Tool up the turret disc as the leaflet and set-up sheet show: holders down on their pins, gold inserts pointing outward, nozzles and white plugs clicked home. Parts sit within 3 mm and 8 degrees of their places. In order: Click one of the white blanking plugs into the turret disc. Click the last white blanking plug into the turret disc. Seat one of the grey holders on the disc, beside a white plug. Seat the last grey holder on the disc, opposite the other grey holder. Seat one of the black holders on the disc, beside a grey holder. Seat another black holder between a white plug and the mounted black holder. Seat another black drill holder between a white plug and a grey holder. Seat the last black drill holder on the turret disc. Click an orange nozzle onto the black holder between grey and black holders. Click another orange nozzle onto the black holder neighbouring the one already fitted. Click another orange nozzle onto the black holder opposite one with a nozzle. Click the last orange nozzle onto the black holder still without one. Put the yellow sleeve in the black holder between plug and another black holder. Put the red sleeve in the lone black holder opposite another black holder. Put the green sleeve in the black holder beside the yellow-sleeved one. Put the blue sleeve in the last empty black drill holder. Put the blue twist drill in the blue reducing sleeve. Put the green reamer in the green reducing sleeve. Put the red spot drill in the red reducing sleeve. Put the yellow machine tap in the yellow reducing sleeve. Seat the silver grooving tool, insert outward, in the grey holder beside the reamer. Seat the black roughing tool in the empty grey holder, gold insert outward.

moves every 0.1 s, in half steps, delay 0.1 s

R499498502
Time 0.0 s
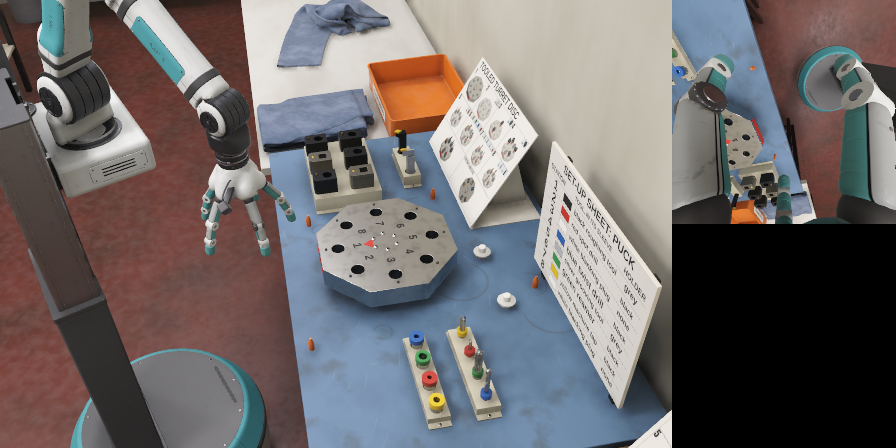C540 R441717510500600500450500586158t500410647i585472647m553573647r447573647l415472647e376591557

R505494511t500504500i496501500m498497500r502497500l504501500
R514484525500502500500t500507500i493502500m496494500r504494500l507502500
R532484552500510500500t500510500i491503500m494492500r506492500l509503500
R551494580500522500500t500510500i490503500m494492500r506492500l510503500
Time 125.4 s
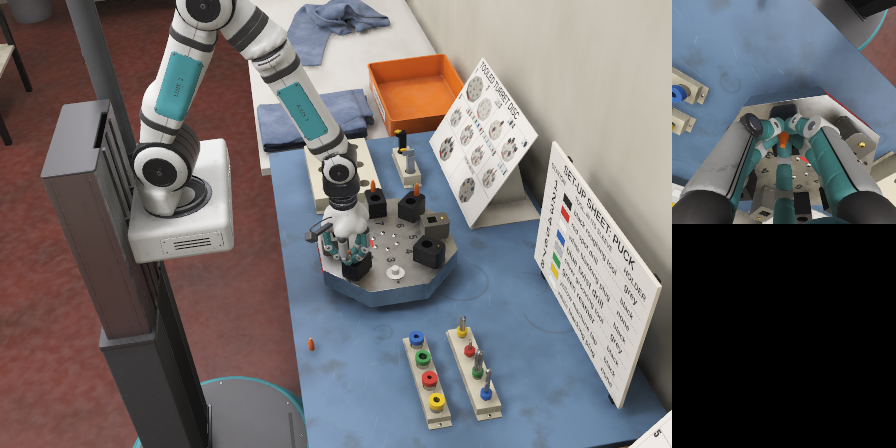C540 R490764535502600499517501599008t500488646i511497646m507509646r492511646l488496646e438613537

R500498497
Rt500499500i501500499m500500499r500500499l499500499
R498494499m501500499r499500499
R498478496t500495499i505498499m503504499r497504499l496498499
R494460491t500492500i510496500m506508500r494508500l492497500
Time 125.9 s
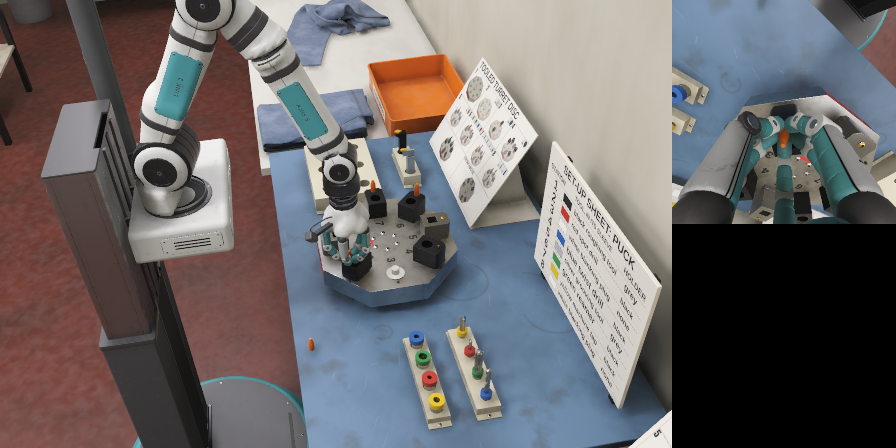C540 R490763535502600499517501599012t500486646i513496646m508511646r491512646l486495646e436612537

R486446475502498501500t500489501i512496501m508511500r493509501l490497501
R478444455t500492501i509497501m505508501r495506501
R468464427500498503500m502504501
R458488407500496503500i501499500
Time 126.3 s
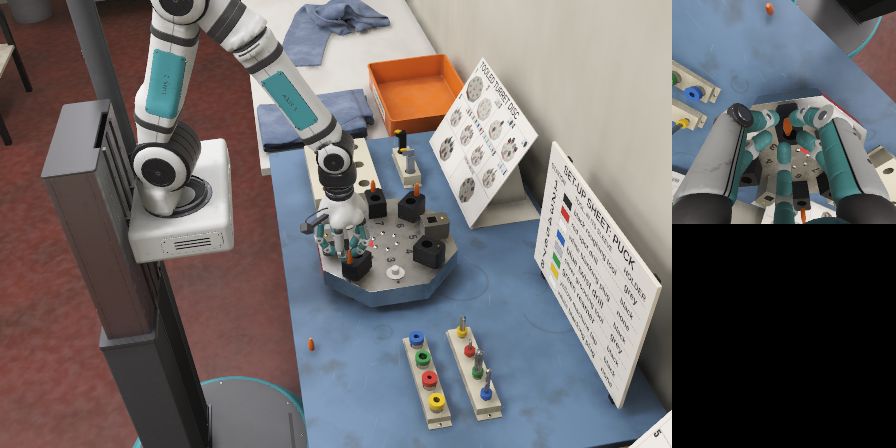C540 R487752528502600500516500599034t500475647i524493647m515521646r485521646l477492647e424608535

R457504401
R459512408499498502500
R468514431
R478510455
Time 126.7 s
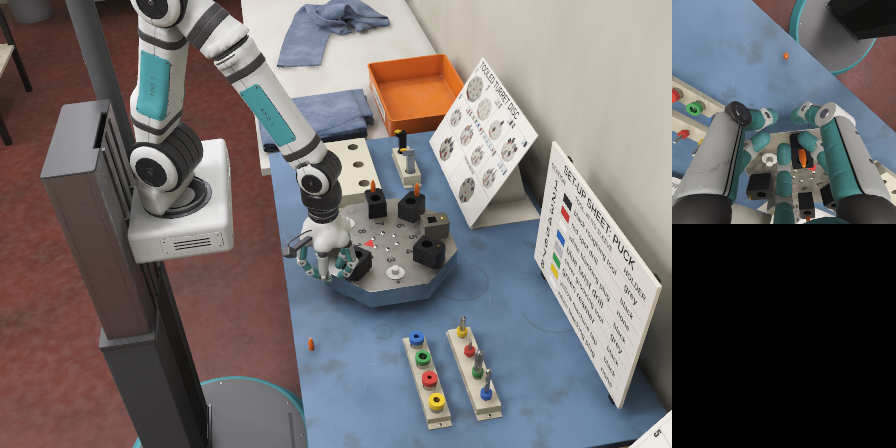C540 R478753508501600501514499599035t500475647i524492647m515521647r485521647l476492647e423608530

R489504478
R496502492
hold
hold
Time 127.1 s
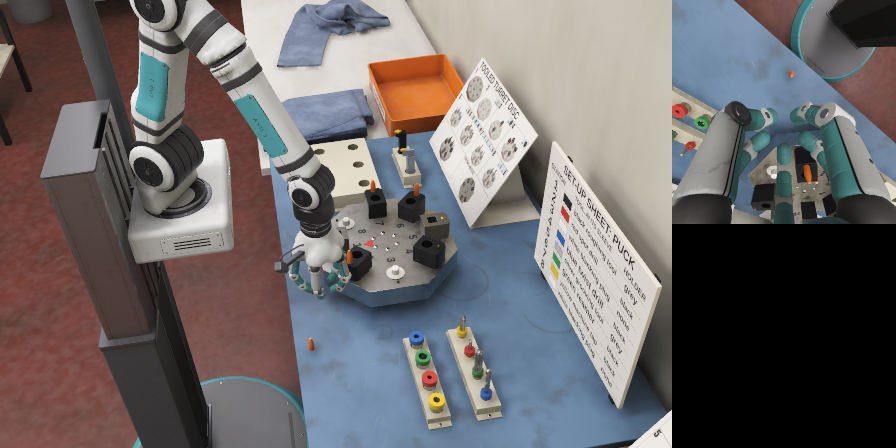C540 R476755504500600500514500599035t500475647i524492647m515521647r485521647l476492647e423609529

hold
hold
hold
R500500500
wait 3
B501504500
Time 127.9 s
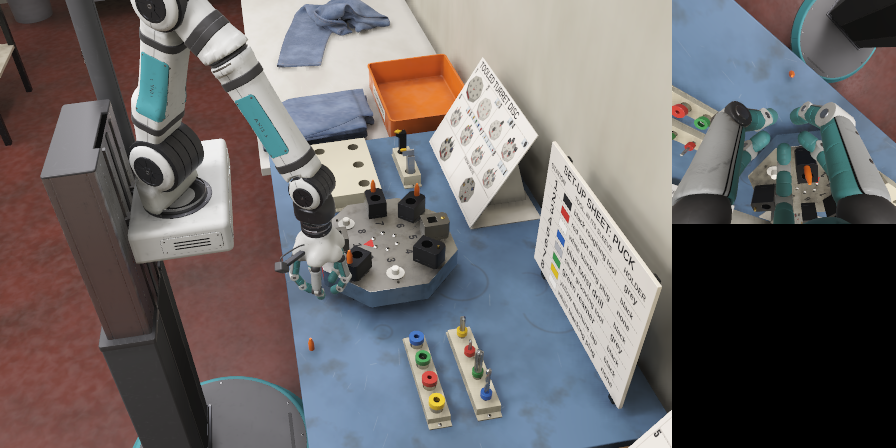C540 R476755504500600500514500599035t500475647i524492647m515521647r485521647l476492647e423609529

B505516500
B509531500
B513543500
B514548501
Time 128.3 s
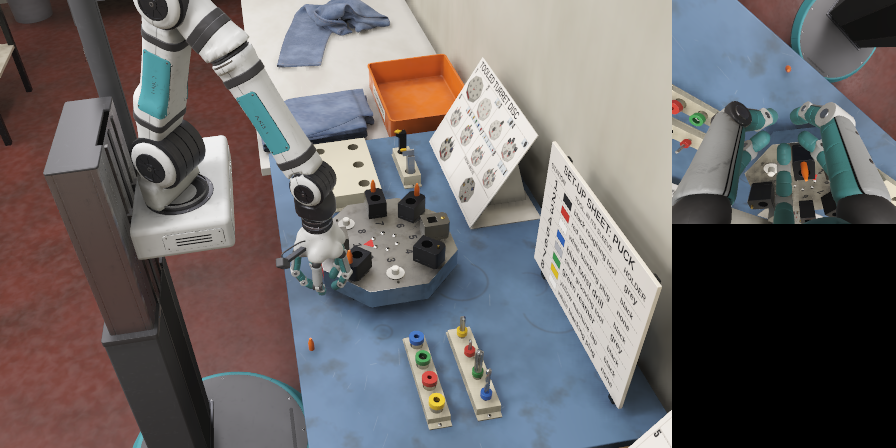C540 R477755512500600500514500599035t500475647i524492647m515521647r485521647l476492647e425609541

B513544501
R501500496502500501500 B510533500
R499500492 B505517500
hold
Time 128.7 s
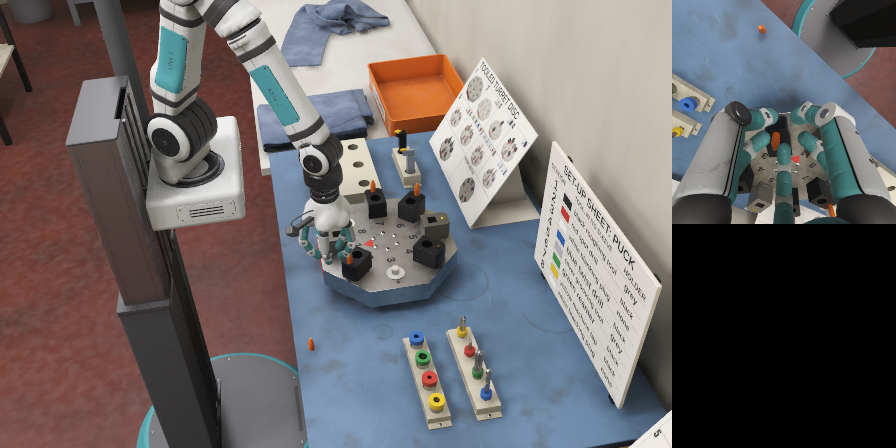C540 R481755532500600500513500599035t500475647i524492647m515521647r485521647l476492647e428609556

hold
hold
hold
hold
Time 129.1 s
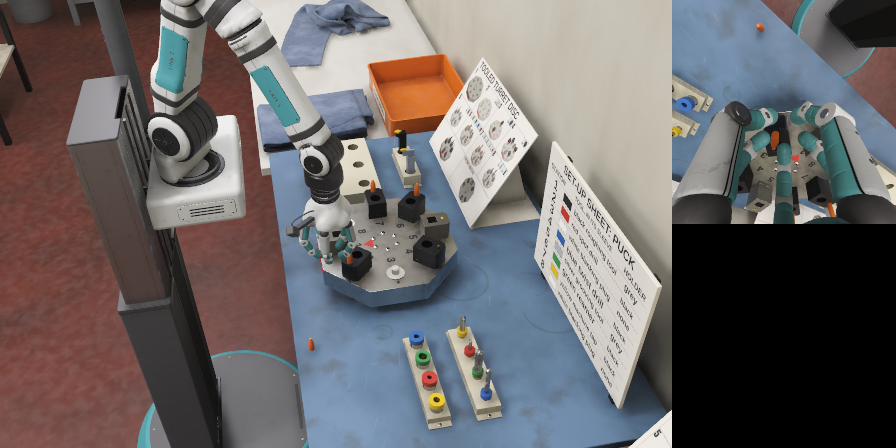C540 R480755530500600500514500599035t500475647i524492647m515521647r485521647l476492647e428609555

hold
hold
hold
hold
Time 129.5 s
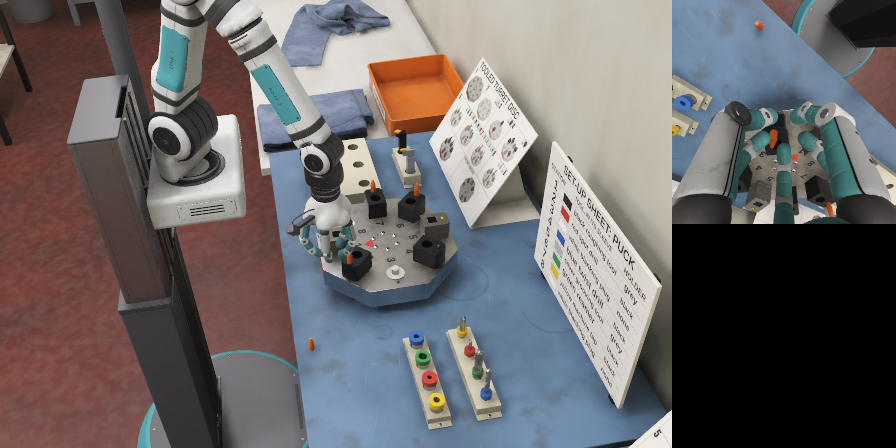C540 R480755531500600500513500599035t500475647i524492647m515521647r485521647l476492647e428609555

hold
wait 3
R492496487
R486498471
R475520446
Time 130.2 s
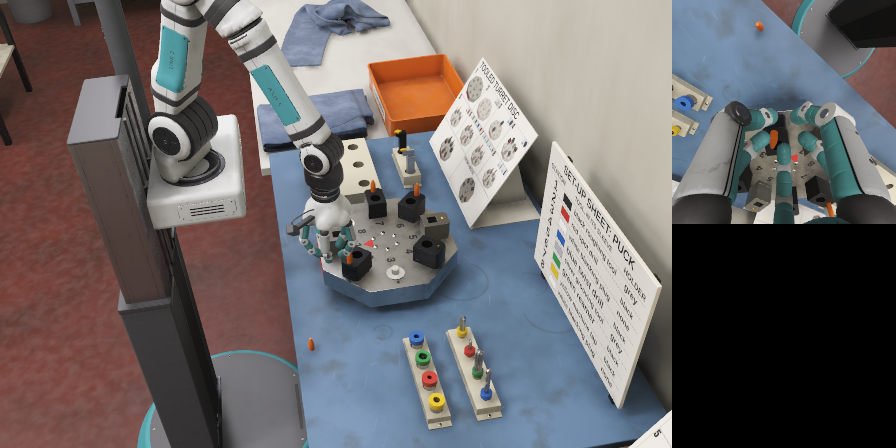C540 R479754529500600500513500599035t500475647i524492647m515521647r485521647l476492647e427609555

R467548425500498500500
R460572411500496500500
R458584407
R461592416497498500500
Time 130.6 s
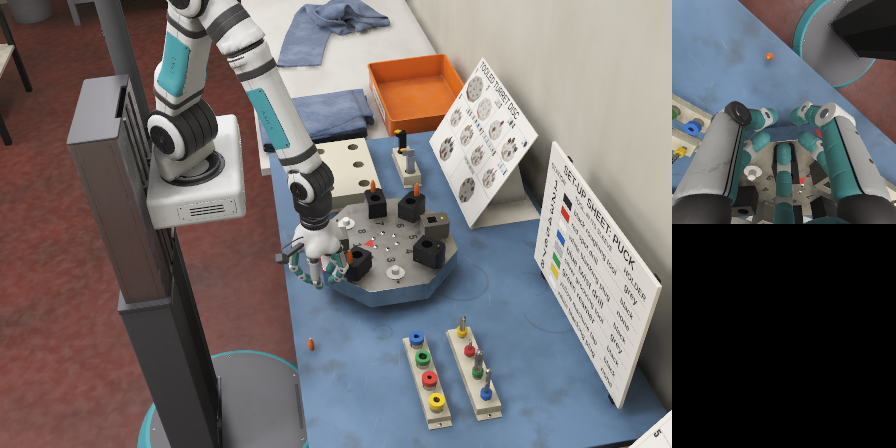C540 R472766513500600501512499599035t500475647i524492647m515521647r485521647l476492647e436615539

R468592434497496500500
R480576459
R489554480
R495528494
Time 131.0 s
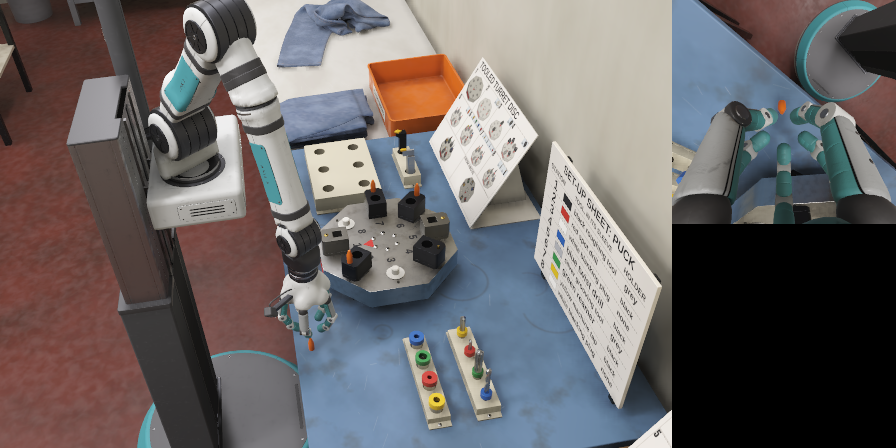C540 R467784500499600501510499600035t500475647i524492647m515521647r485521647l476492647e444626524

R497508500
hold
hold
hold
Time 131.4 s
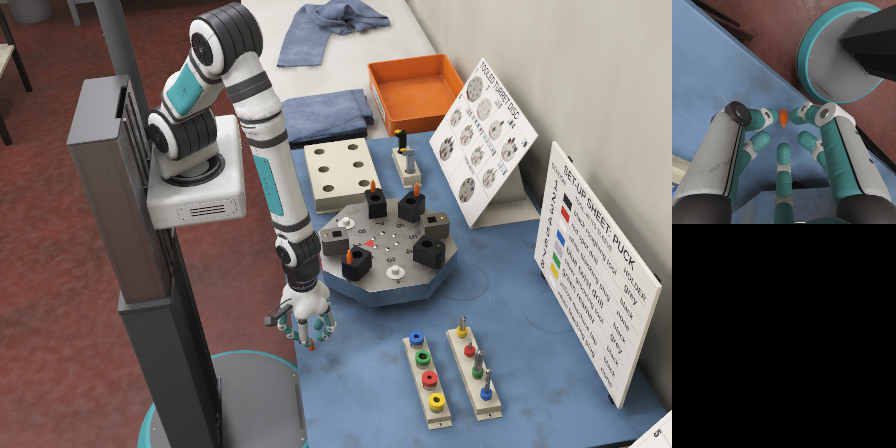C540 R467786500500600500510500600035t500475647i524492647m515521647r485521647l476492647e445627523

hold
R500516500t500504500i497501500m498497500r502497500l504501500
R500532500t500506500i495502500m497495500r503496500l505502500
R499536502l505502500
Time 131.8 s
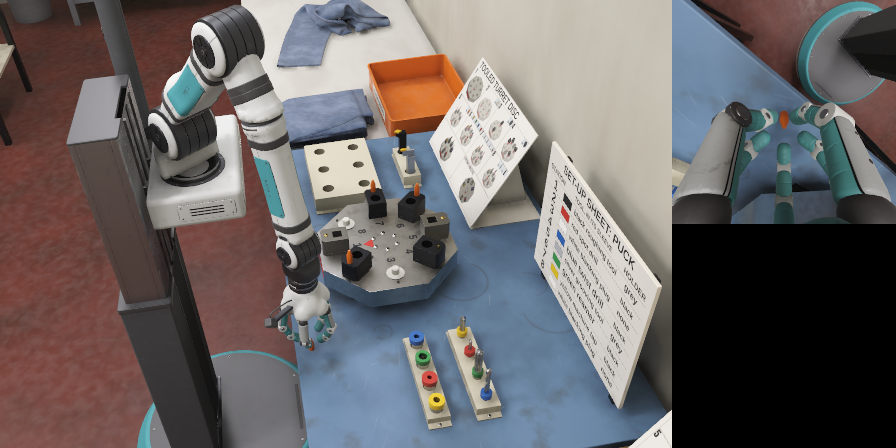C540 R467790500500600500510500600030t500478647i522493647m513519647r486519647l478493647e447630521

R499532502500500497500t500506500i495502500m497495500r503496500l505502500
R499524502t500506500i495502500m497495500r503496500l505502500
R499514502t500506500i495502500m497495500r503496500l506501500
Rt500506500i495502500m496495500r503496500l506502500
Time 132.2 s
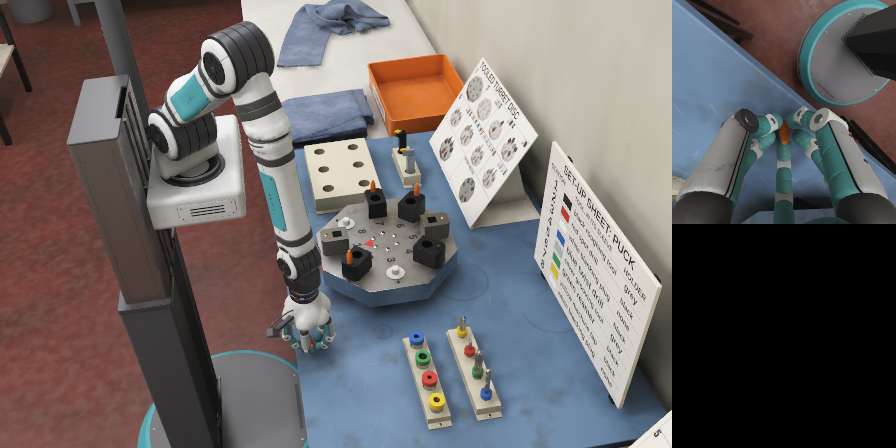C540 R467795500501600500510500600017t500485647i517495647m510514647r489515647l484495647e450634518

R499500502t500506500i495502500m496495500r503496500l506502500
Rt500506500i494502500m496495500r503496500l506502500
Rt500501499i494502500m499499499r503495500l506502499
Ri494502499r501499499l502500498
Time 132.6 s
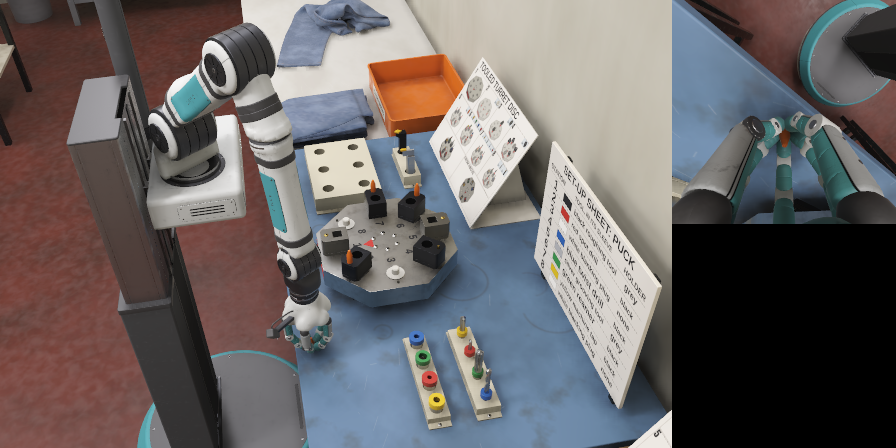C540 R467795500501600500510500600010t500489648i512496648m508511649r491512648l488496648e450634518

Rt500507496i494502496m494492495r504495496l508502495
Rt500513494i487504491m490486491r508489492l515505491
Rt500517491i481506486m486480486r512483487l521507486
Rt500516491i480506486m486480485r513482486l522507486
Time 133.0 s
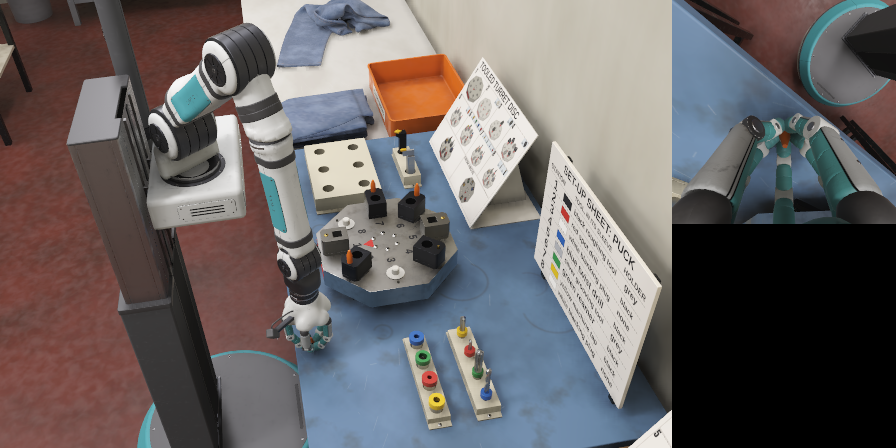C540 R467795500501600500510500600008t500490647i510497647m507511648r492511647l489497647e450634518

hold
hold
hold
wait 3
R504476505
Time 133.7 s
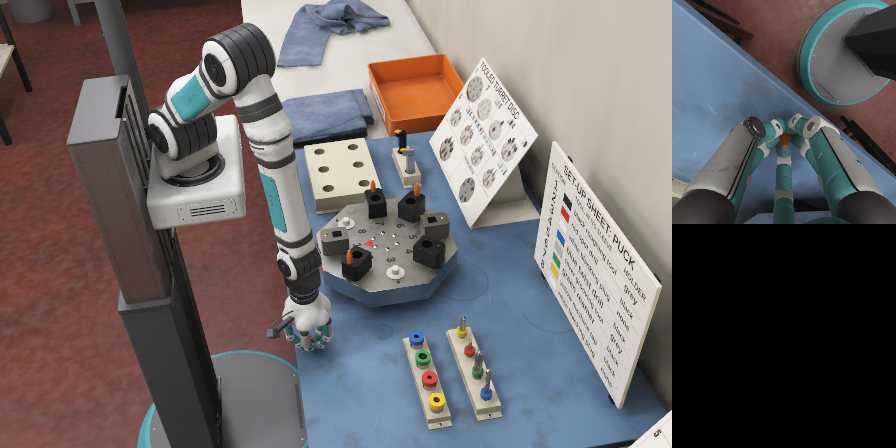C540 R467795500501600500510500600008t500490647i510497647m507510648r492511647l489497647e450634518

R515454510
R540438526
R568432543
R591434554500496500500
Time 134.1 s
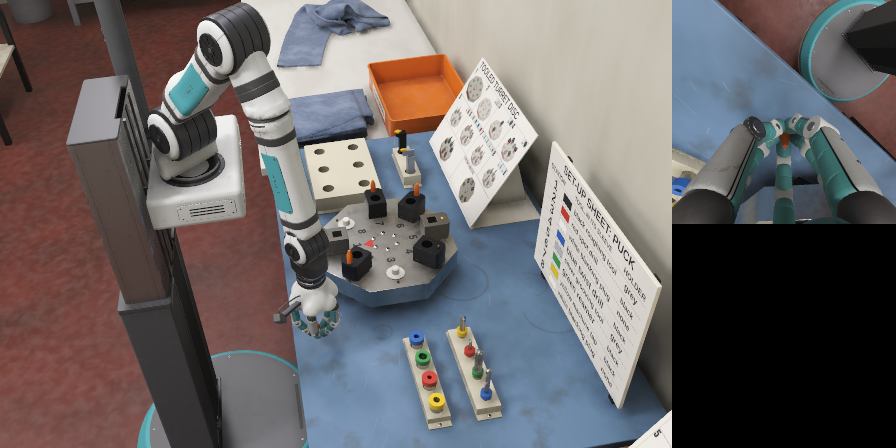C540 R476783505501600500510500600008t500490647i510497647m507510648r492511647l489497647e448625529

R604440561
R610448562502496501500
R612452564502496501500
R613456565
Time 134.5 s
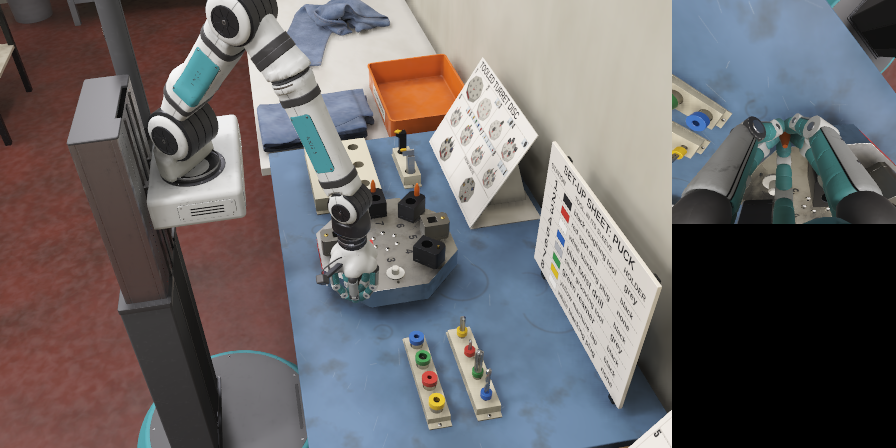C540 R499772519500600499507501600008t500490647i510497647m507510648r492511647l489497647e452622543

R613456565501496498500
R613456565
R612458564503496500500
R605464559
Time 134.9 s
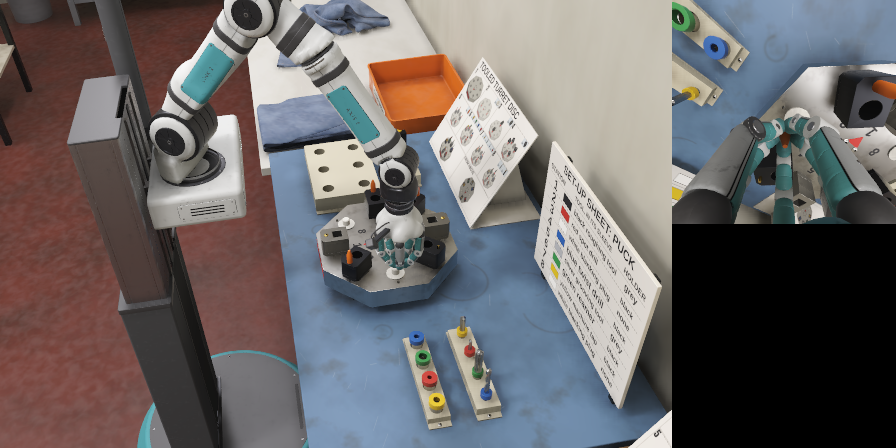C540 R524763533500600499504501600008t500490647i510497647m507510648r492511647l489497647e458624551

R594474554
R570488539501498498500
R543502525
R519506511
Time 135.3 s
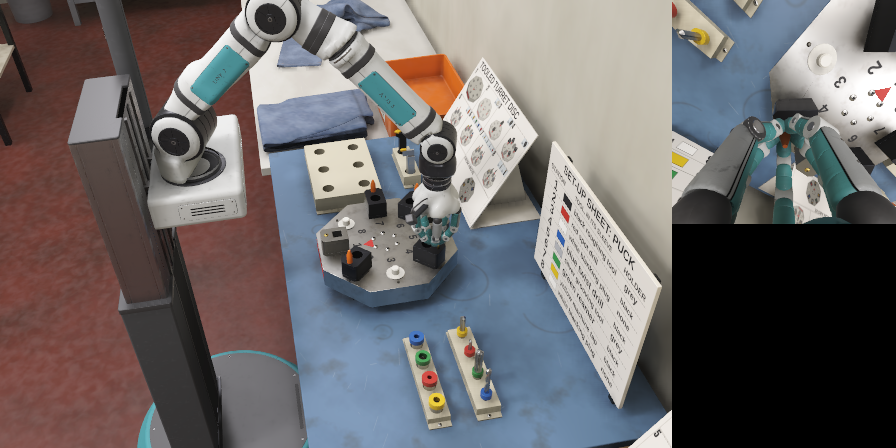C540 R540760542499600500503500600008t500490647i510497647m507510648r492511647l489497647e465629555

hold
R498498499i481507487m485482485r513483486
hold
hold
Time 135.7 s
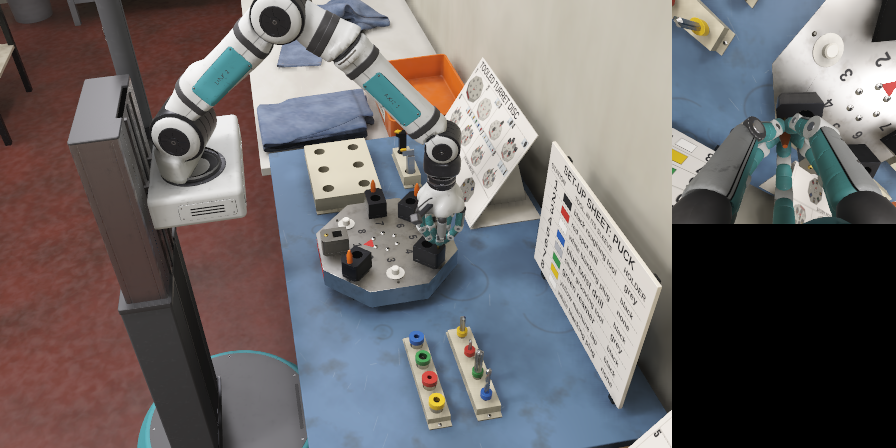C540 R540760543500600500503500600008t500491647i510497647m507510648r492511647l489497647e466629555

hold
hold
R497498498
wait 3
R498500499
R498504496501500498500
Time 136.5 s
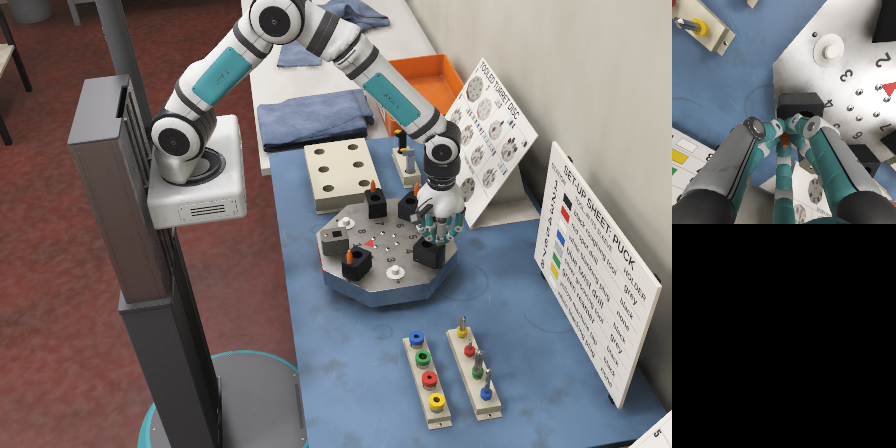C540 R540760543500600500503500600008t500491647i510497647m507511648r492511647l489497647e465629555

R498506496r514483486l520508486
R497508498503500500500
R498510499
R498510499
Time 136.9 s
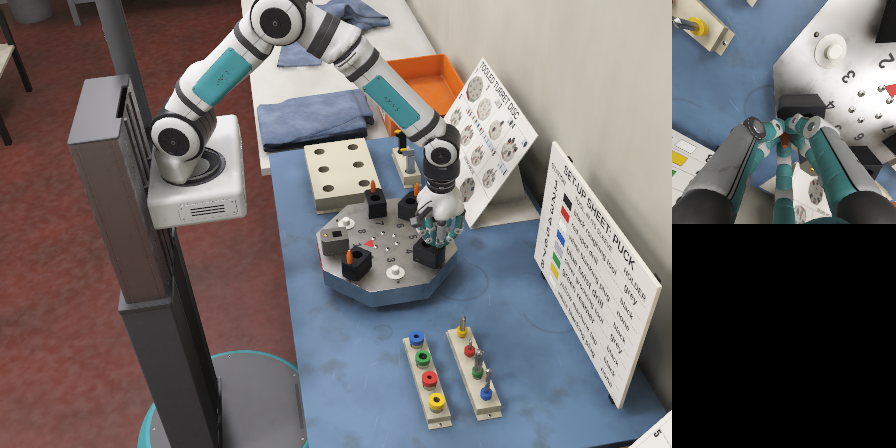C540 R540762542500600502503498600008t500491647i510497647m507511648r492511647l489497647e466630554

R500508500
R500510500
R500514500
R498516499
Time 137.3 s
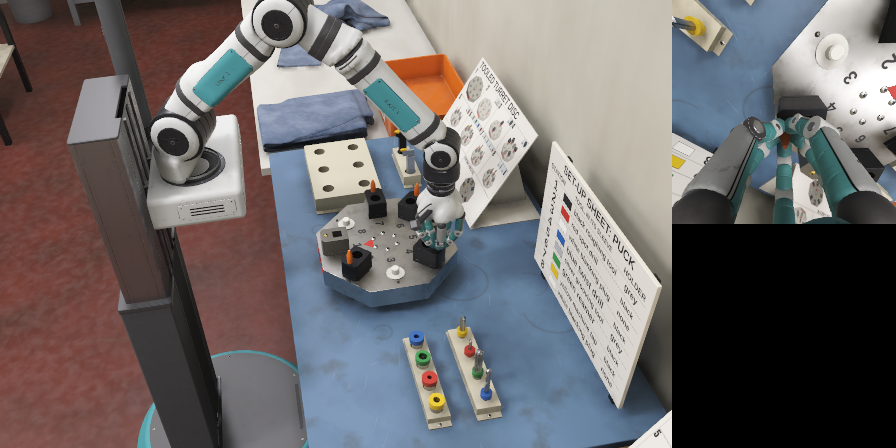C540 R540763542500600502503498600008t500491647i510497647m507510648r492511647l489497647e467631554

R498514499
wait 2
R500506500
hold
R500504500
hold
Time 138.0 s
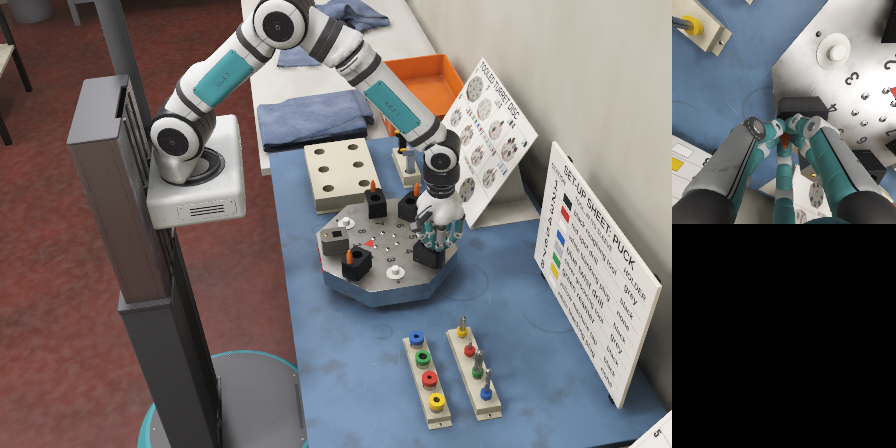C540 R540764542500600502503498600008t500491647i510497647m508511648r493511647l490498647e467631554

R500502500
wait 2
Rt500507496i490504494m492490493r507491494l510503494
Rt500499500i499500500m500499500r500499500l501500500
R498500499i501500500m500501500r500501500l499500500
R498500499r500501500
R498498499t500500499i500500499m500501499r500501499l499500499
R497494500t500499499i501500499r499501499
R497478500t500495499i504498499m502503499r497504499l495498499
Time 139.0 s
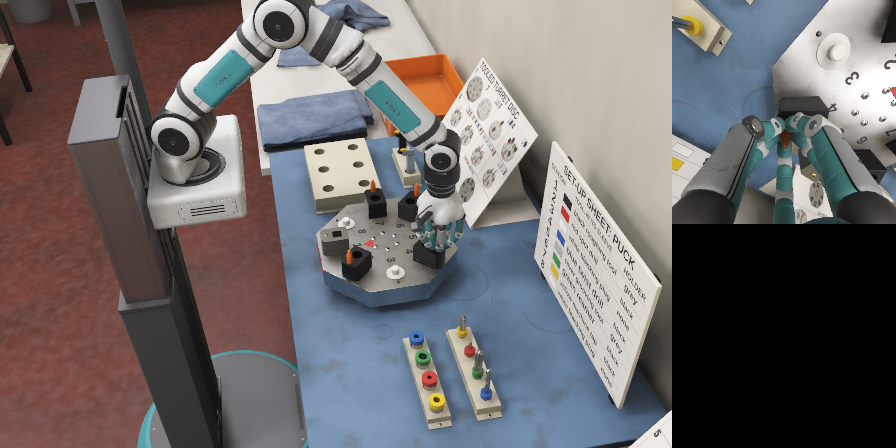C540 R540764542500600502503498600012t500488647i513497647m509513648r492513647l487497647e467631554

R497460498t500490499i508497499m504506499r495506500l492497499
R495456482t500488500i510496500m505507499r493508500l490496500
R494468464t500489500i511496500m506508499r493509500l490496500
R491492433500498500500t500491501i510496501m506508500r493508501l490496501
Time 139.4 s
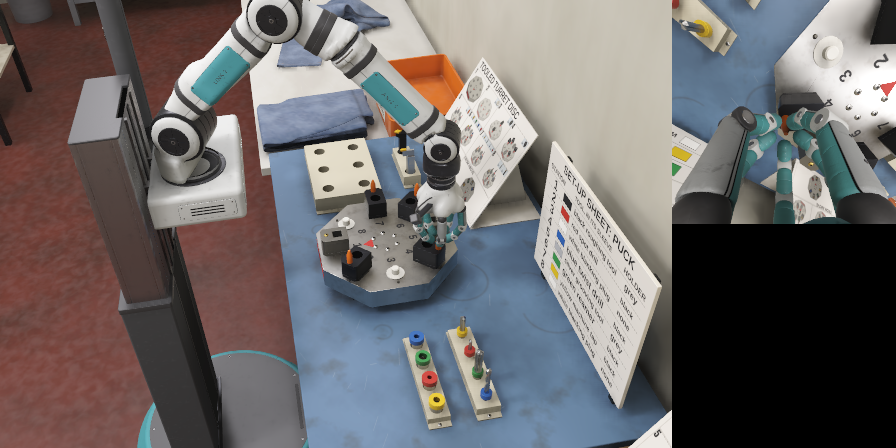C540 R540757540501600502503498600029t500478646i520494646m513518647r486519646l480494646e463628553

R487516408500496500500t500494500i506498500m504505500r496505500
R483530388500492500500l496499500
R483532381498490499500r501500500
R482532375497490500500r501499500
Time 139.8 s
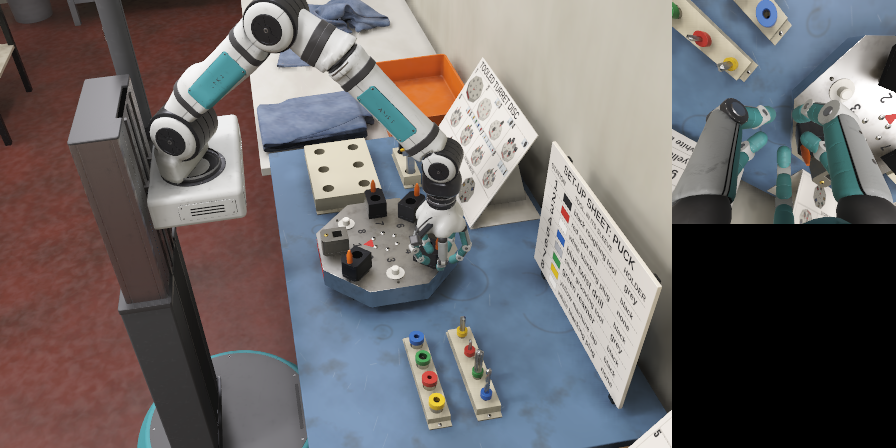C540 R538761519500600502498498600044t500471646i528491646m517524646r482525646l472491647e465632543

R481534377497490500500
R481534377498490499500
R481534377498490499500
R481534377497490500500
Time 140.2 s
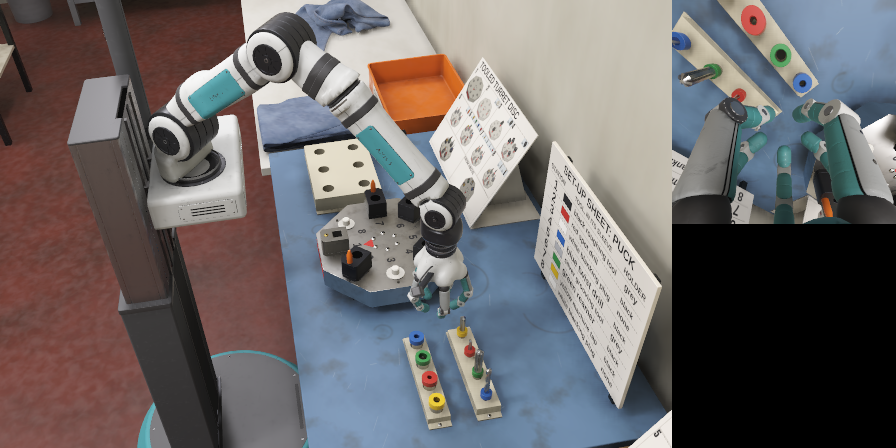C540 R535768492500600501491499600043t500470646i528491646m517524646r483524646l472491646e467641529

R483534378497490500500
R483532381497492500500
R483534388498492499500
R485540414
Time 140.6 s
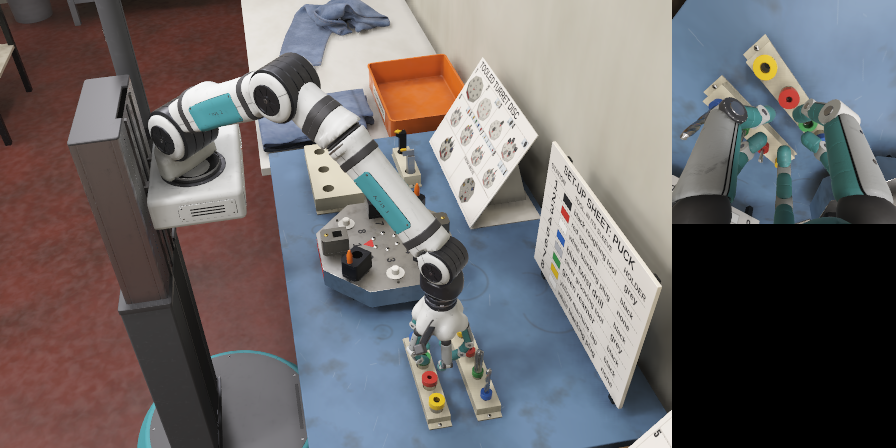C540 R531776466499600501484499599043t500470646i528491646m517524646r483524646l472491646e467655515

R490548444
R496548475
R497542493
R499522502
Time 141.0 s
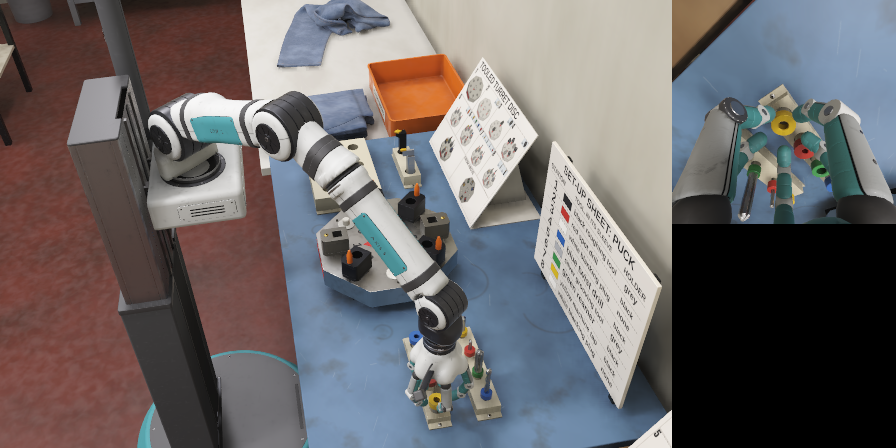C540 R530786455500600501483499598043t500470646i528491646m517524646r483524646l472491646e468665510

hold
hold
R498498503
Rt500501500i499500500m499499500r501499500l501500500
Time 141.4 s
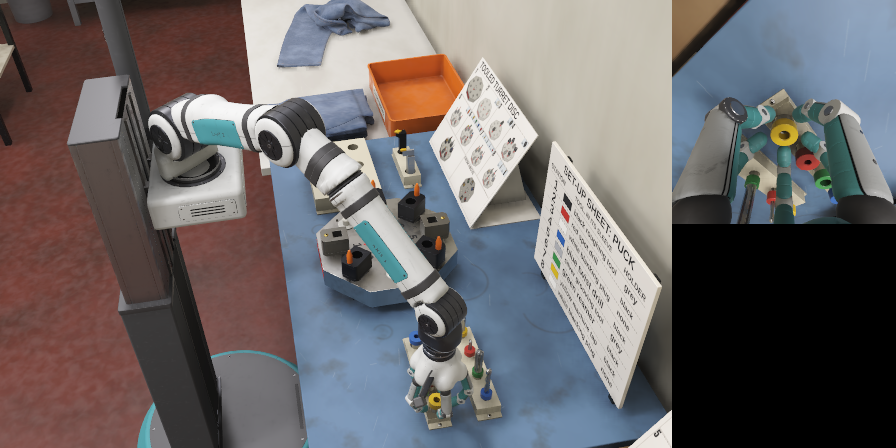C540 R530788455500600500483500598043t500470646i528491646m517524646r483524646l472491646e468666510

R498496503t500504500i496501500m497496500r503496500l504501500
hold
R498496503t500504500i496501500m497496500r503496500l504501500
Rt500504500i496501500m497496500r503496500l504501500
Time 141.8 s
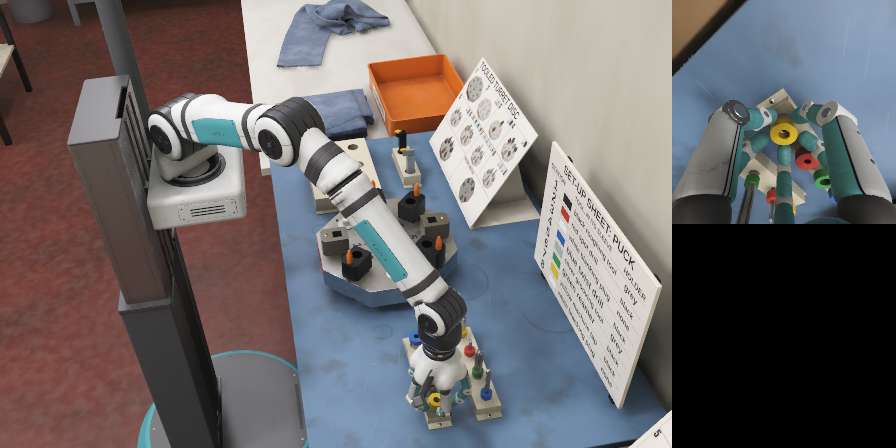C540 R530788455500600500483500598035t500474646i524492646m515520646r485521646l475492646e468665510

Rt500504500i496501500m497496500r503496500l504501500
Rt500504500i496501500m497496500r503496500l504501500
Rt500499500i496502500m498498500r503496500l504501500
Rt500502499i497501499m498497498r502497498l503501499
R498498503t500507497i492503496m494492495r505493495l508503496
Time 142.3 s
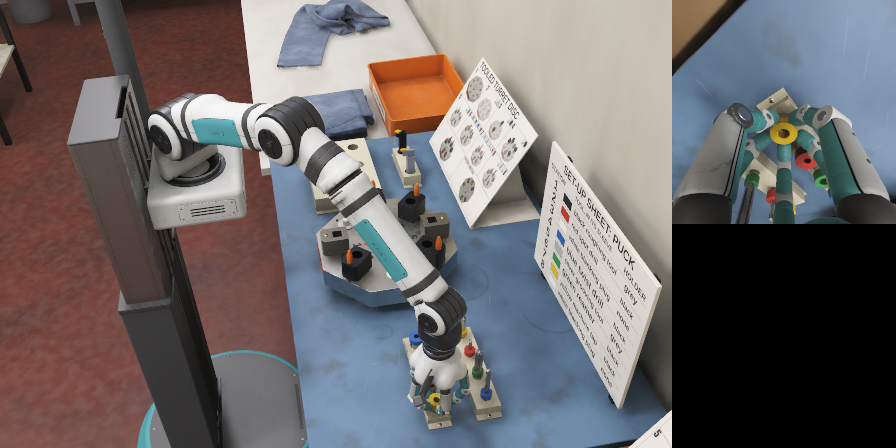C540 R530788455500600500483500598029t500476647i521493647m513517647r487517647l478493647e468665510

R498498503t500511495i487504492m491488492r508488492l513504492
R498496503t500512495i485505492m491487492r509487492l514505492
Ri486504492r509488492
hold
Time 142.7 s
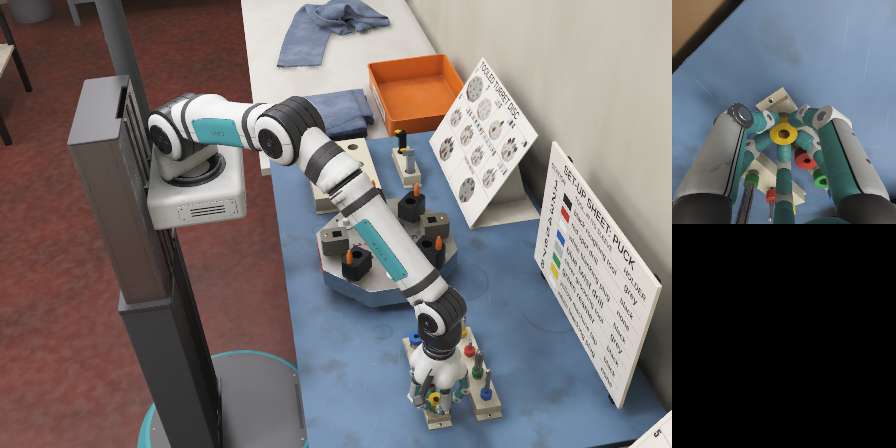C540 R530788455500600500483500598026t500478646i520493646m512517646r488517646l480494646e468665510

Rt500510495
R498486503
R498468503
R496448509
